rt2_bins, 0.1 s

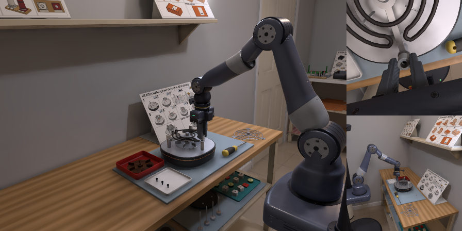R 516 8 142, 1 0 -100, -2 -100 0, 19. Base. Camera -108 803 571, 67 -67 -31, -72 -69 -5

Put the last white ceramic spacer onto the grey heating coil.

0 128 128 125 128 128 128 255 128 128 128
